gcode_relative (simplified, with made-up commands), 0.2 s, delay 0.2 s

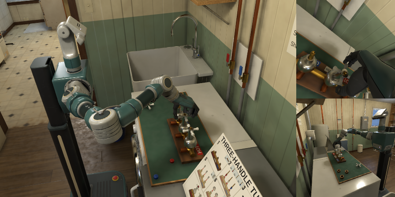R 548 -235 166, 1 0 -100, 100 1 1, 64, tips 15 6 125, 24 86 125, 5 84 125, -10 42 56, -22 42 51. Base. Camera 296 -1163 903, 8 83 -55, 99 -13 -6

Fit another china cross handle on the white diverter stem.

G91 G1 X0.0 Y0.0 Z0.0 A0.0 B0.0 C0.0 S66.5
M100 (thumb) 0.0 -3.6 0.0
M100 (index) 0.5 3.8 -0.4
M100 (middle) -0.4 3.3 0.0
